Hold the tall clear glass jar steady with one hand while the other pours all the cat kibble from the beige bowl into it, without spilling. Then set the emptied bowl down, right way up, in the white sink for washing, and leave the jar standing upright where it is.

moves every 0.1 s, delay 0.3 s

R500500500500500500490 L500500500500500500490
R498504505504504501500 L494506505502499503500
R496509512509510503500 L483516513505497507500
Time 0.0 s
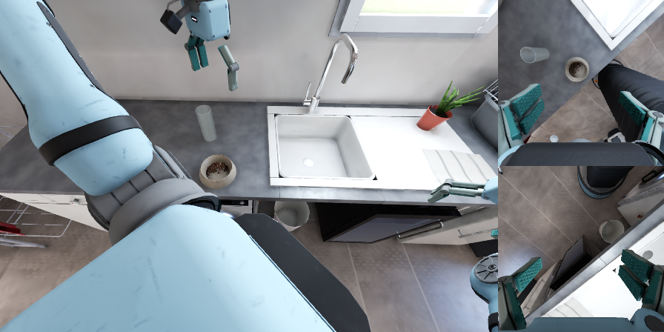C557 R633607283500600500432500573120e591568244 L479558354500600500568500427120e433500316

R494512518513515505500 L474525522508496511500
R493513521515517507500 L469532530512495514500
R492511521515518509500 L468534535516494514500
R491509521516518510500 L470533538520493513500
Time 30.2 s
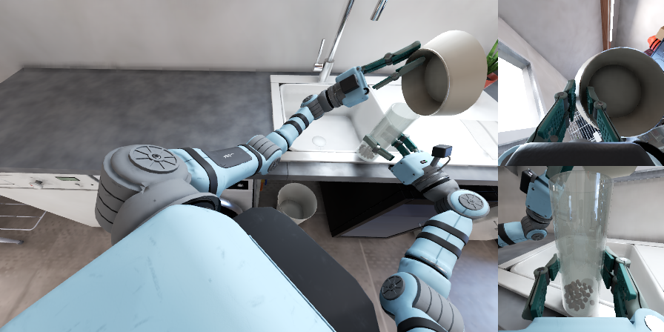C557 R596593337468506595595500532063e573597239 L589546351569430482525545414018e508590318

L492486520491505512500
L487486523487503515500
L484489524484501515500
L482495525482499515500
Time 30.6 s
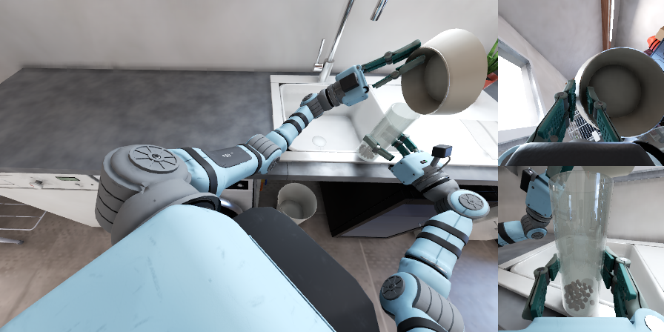C557 R596593337468505595595500532063e573597239 L589543354573434483519543412018e505589321

L481504526482498515500
L483514526483498516500
L486523528485499519500
L488529526488500520500
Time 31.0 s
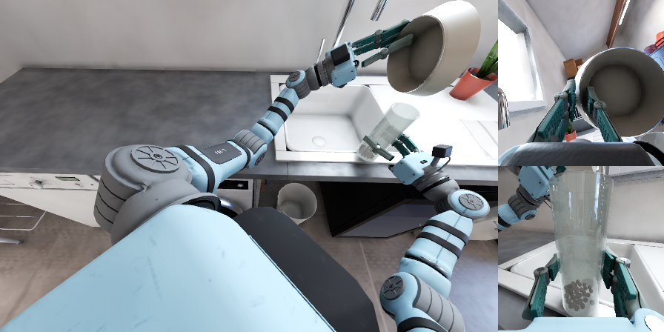C557 R596593337468505595595500532063e574597239 L582541365587451496509524403018e495592326

L488533523489500522500
L489533518490499523500
L489534514492499524500
L489535510492498524500
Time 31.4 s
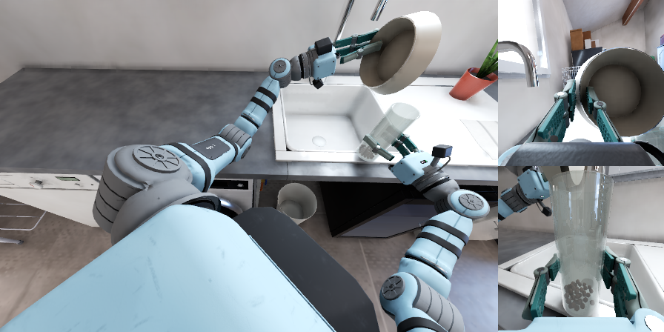C557 R596593337468506595595500532063e574597239 L576552377597477505506506400018e486590331

L490534507493497523500
L492534505494495523500
L494535503494493523500
L497534502494490521500
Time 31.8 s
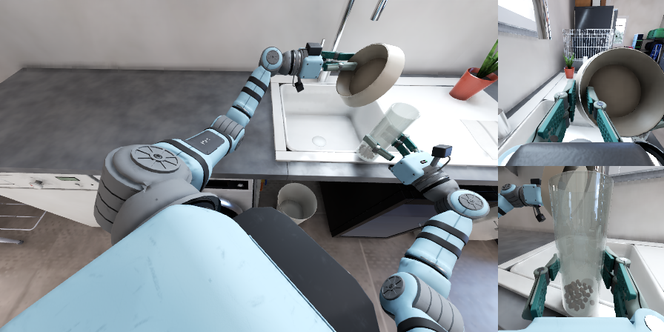C557 R596593337468506595595500532063e573598239 L571567383599513508509496400017e483586334

L499534503494488520500
L501536502493486518500
L503538501493484517500
L504541499493483516500
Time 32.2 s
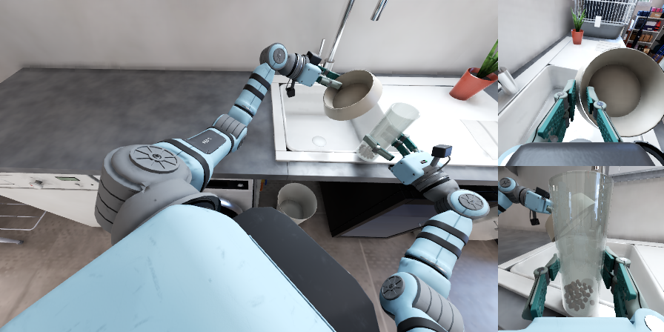C557 R596593337468506595595500532063e574597239 L569581384589542516520493402017e486587333

L503544497493483516500
L502547493493485516500
L501549489492487516500
L500551486493489516500
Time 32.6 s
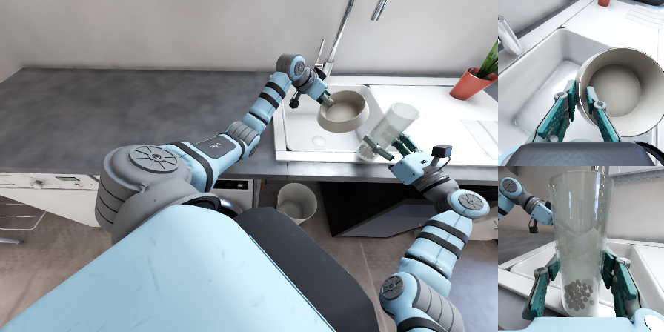C557 R596593337468506595595500532063e573598239 L570601385567568530548491413017e498589326

L499550484494492515500
L498549485495495511500
L498545488497498507500
L498540492
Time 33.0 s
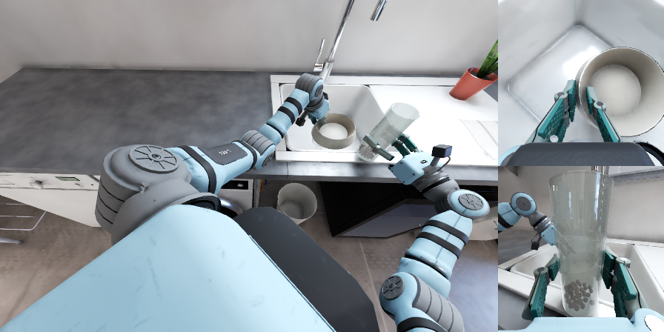C557 R596593337468506595595500532063e573598239 L570624381542585532565496424017e507590320

L500532496
L500524499
L500518499
L501509499
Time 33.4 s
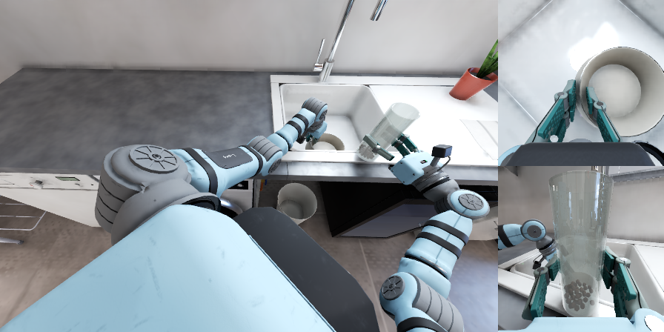C557 R596593337468506595595500532063e573598239 L569641378532590530568500427017e508591317

hold
hold
hold
hold
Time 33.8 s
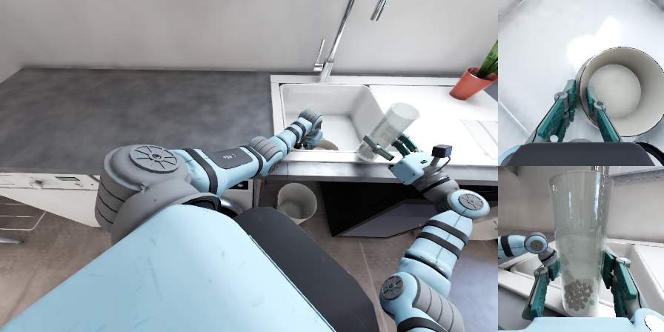C557 R596593337468506595595500532063e573597239 L569649377532590530568500427017e508591317

L500501500
L500503500
L500504500
L500504499
L499503499
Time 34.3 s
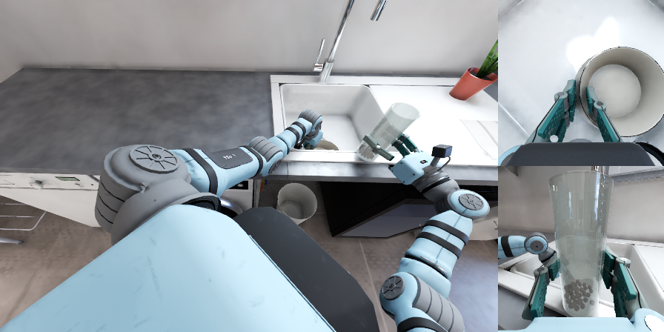C557 R596593337468506595595500532063e573598239 L569650377533590530568500427017e509590317

L499499499
R500500500
hold
hold
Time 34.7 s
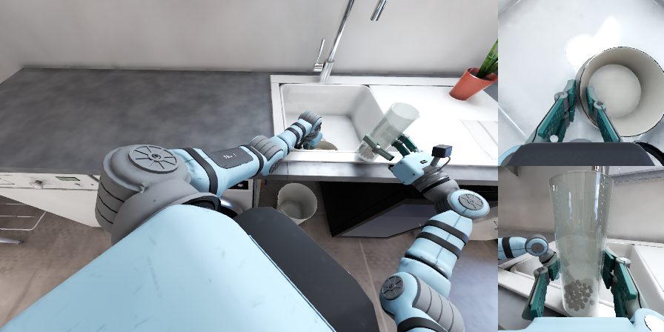C557 R596593337468505595595500532063e574598239 L569651378533589531568500427017e509590318

hold
hold
L500500500500500500540
L500500500500500500540
L500499499500500500540
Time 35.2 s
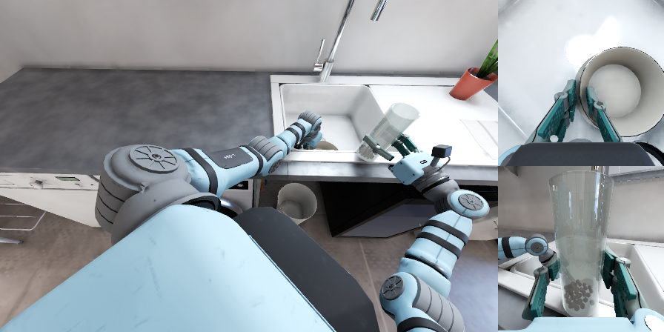C557 R596593337468506595595500532063e573597239 L569651377533589530568500427017e509590317

L500499499500500500540
L500500500500500500538
hold
hold
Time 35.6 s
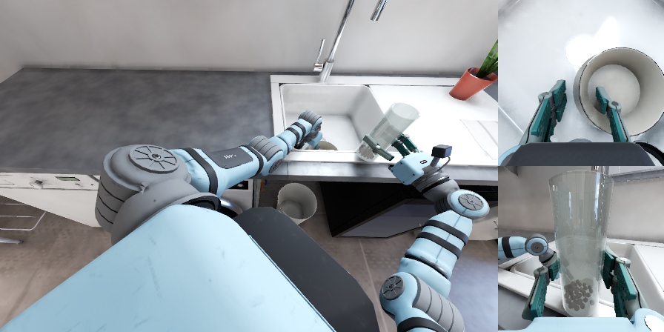C557 R596593337468506595595500532063e573598239 L569651377533590530568500427072e509590317

hold
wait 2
L503485501501500499500
L508469503502501497500
L514457504504503494500
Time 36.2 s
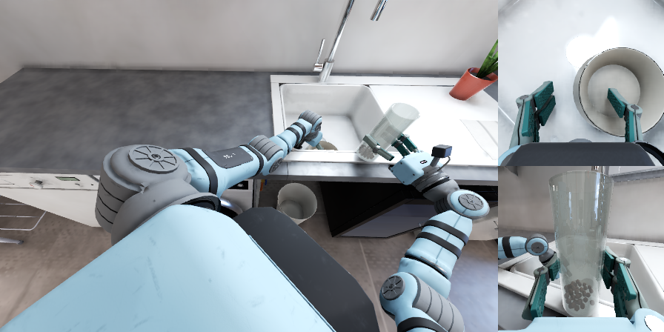C557 R596593337468506595595500532063e573598239 L569651377533590530568500427090e509590318

L519452503505506491500
L521454499504512488500
L519457494502516485500
L513465489501519484500
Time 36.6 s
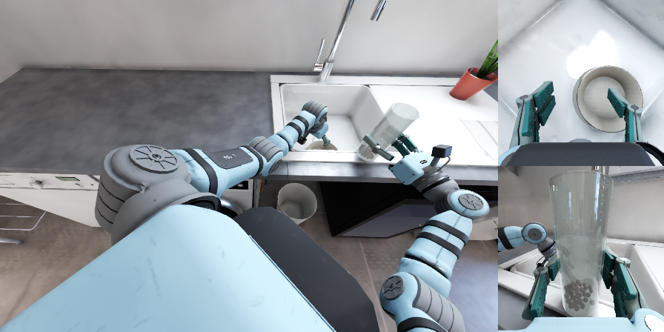C557 R596593337468505595595500532063e574597239 L575634379541585533564499424090e509590317

L508471486500520485500
L504473483500520485500
L500472481500521484500
L497470480500520484500
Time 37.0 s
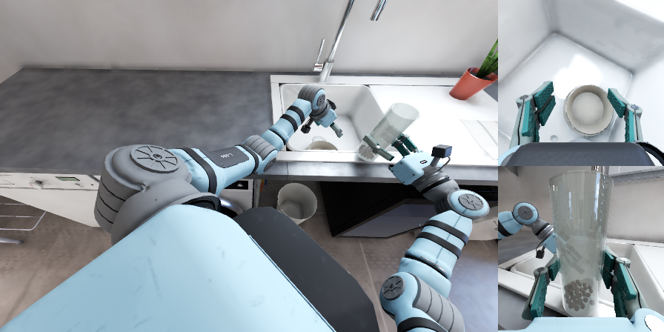C557 R596593337468505595595500532063e574597239 L581618375565573521541489409090e504592320

L496465479500520484500
L497461478500521484500
L499459479501521484500
L501457478501521484500
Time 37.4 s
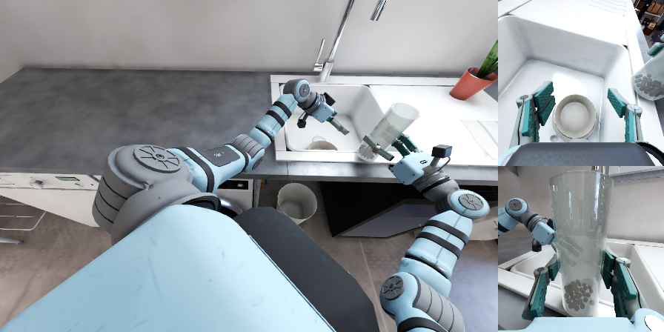C557 R596593337468505595595500532063e574597239 L580607367582558503514485402090e497594323

L503459479500521485500
L503464479500522485500
L502468479500521485500
L500474481499519486500
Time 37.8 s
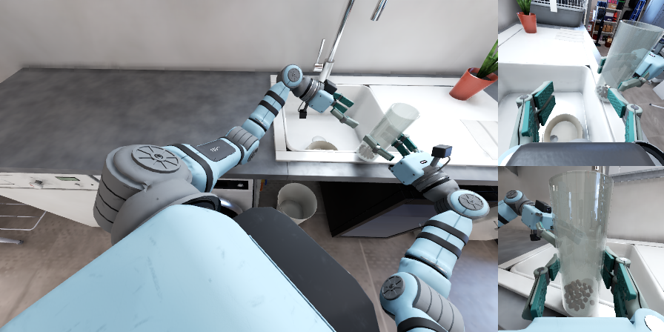C557 R596593337468505595595500532063e574597239 L580590358590539478481487403090e494591327

L499479484499516487500
L499483487500512489500
L499488489500508491500
L499494494500504495500
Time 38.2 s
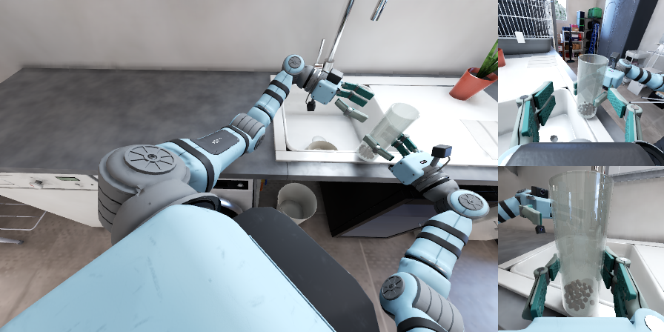C557 R596593337468506595595500532063e573598239 L581576349584518449449495414090e498581331

L500498498
hold
hold
L509501493500501500520
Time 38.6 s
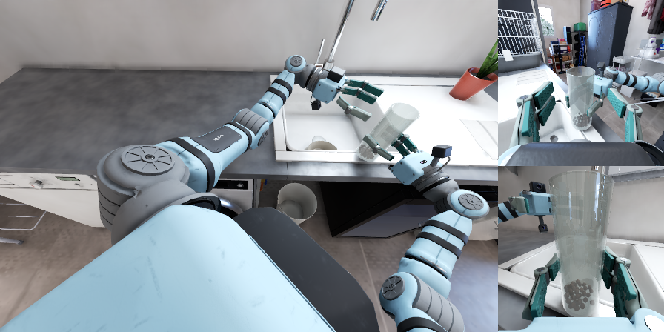C557 R596593337468505595595500532063e573598239 L581573347582511443443500418090e500580331

L519503486
L524503483
L525503483
L523503484
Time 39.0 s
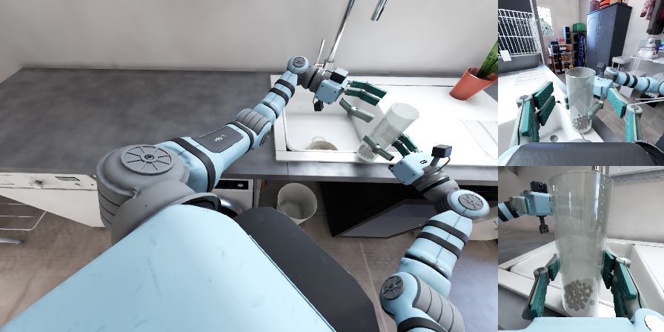C557 R596593337468506595595500532063e574598239 L585574344581511442442500419098e503579330

L519503486
L515502489500499500500
L512501492
L506501495
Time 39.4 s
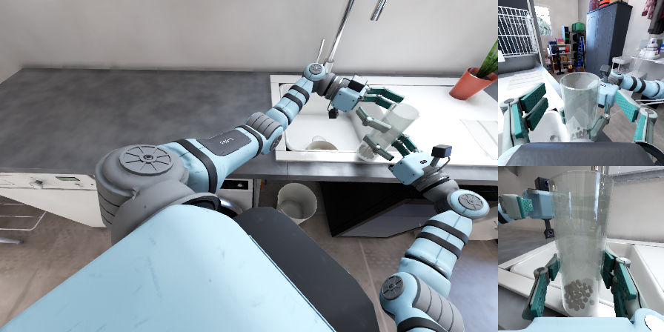C557 R596593337468505595595500532063e573598239 L595575337581511442442500419110e509579326

L502500498
hold
hold
L499499500500500500460
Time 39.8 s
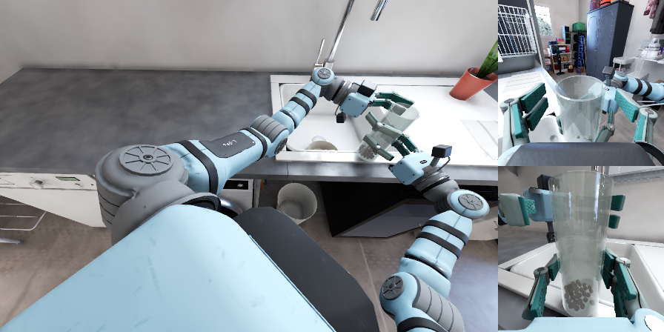C557 R596593337468505595595500532063e573598239 L598576335581511443442500418110e511579324

L500499500500500500460
L500500499500500500460
L500500499500500500460
L499499500500500500460
L499499500500500500460
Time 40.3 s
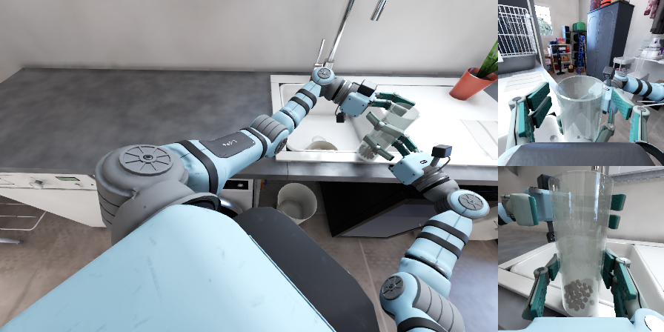C557 R596593337468506595595500532063e573598239 L598576335581511443442500418083e511579324

L500500499500500500460
L500500499500500500460
L500500499500500500460
L499499499500500500490
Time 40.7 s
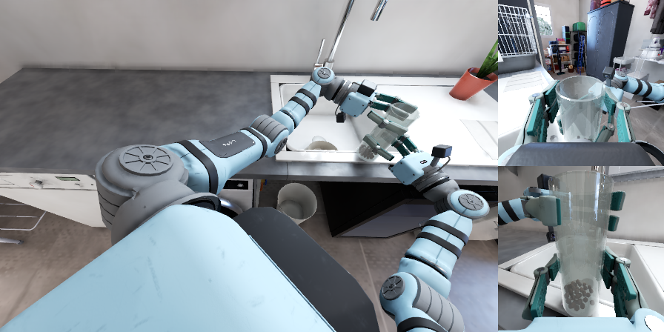C557 R596593337468505595595500532063e573598239 L598576335581511443442500418070e511579324

L499499500500500500490
L500500500500500500490
hold
hold
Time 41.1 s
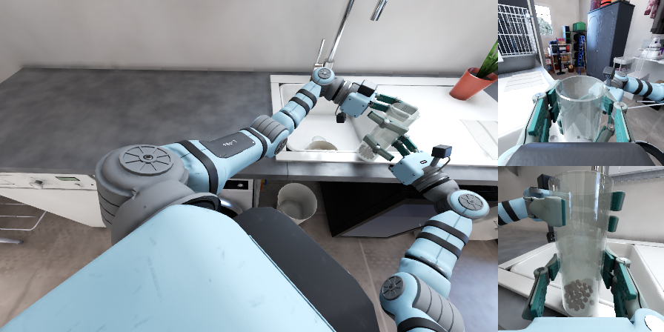C557 R596593337468505595595500532063e573598239 L598576335581511443442500418064e511579324

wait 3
R500499500500500500540
R500499500500500500540
R499500499500500500540 L499499499
R499500499500500500532
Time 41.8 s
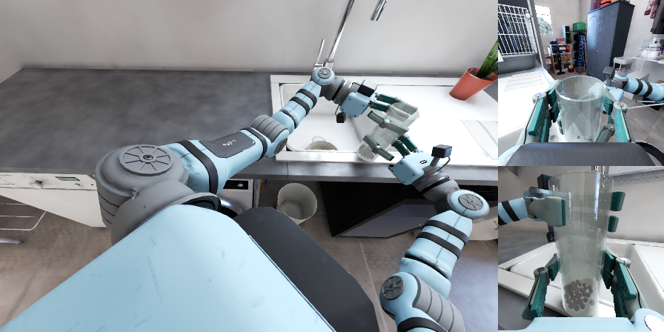C557 R596593337468505595595500532063e574597239 L598576335581511443442500418063e511579324

hold
hold
hold
hold
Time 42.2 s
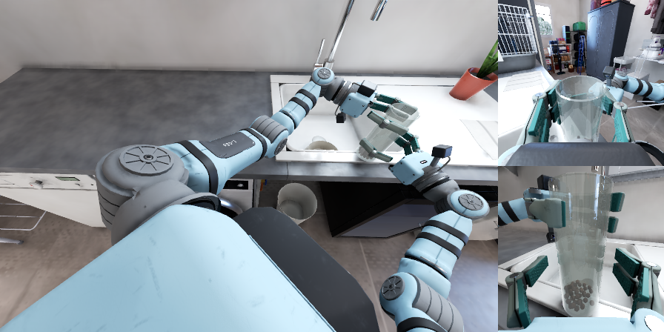C557 R596593337468505595595500532110e573598239 L598576335581511443442500418063e511579324

R504499488
R508498475 L499498501
R511498468 L496491506500497500500
R511497466 L491484513500492500500
R511497466 L482479523500487499500
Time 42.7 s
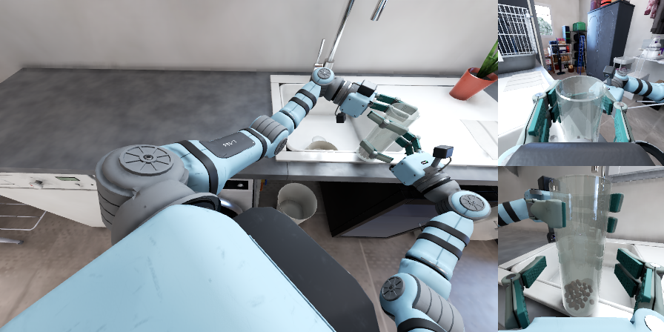C557 R597593333468506595595500532111e574600235 L598576335581511443442500418063e511579324

R510498467 L473477531500483498500
R509498470 L468478534499481499500
R508498474 L467480533499480499500
R507498478501499500500 L466482532500480499500
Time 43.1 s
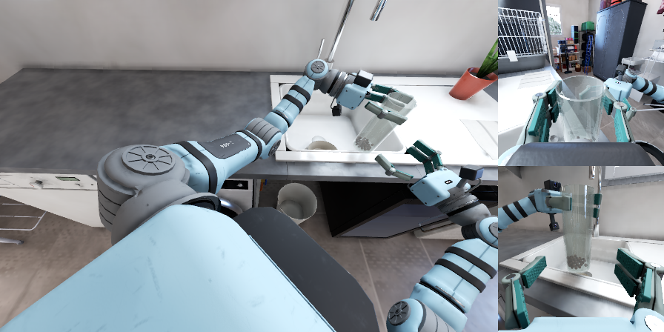C557 R602592319469506595595500531111e577605224 L592569343589512456456500410063e502585327

R506498483 L465484531500480498500
R503499491 L464487530500479498500
L462489530500479499500
L462492528500479499500
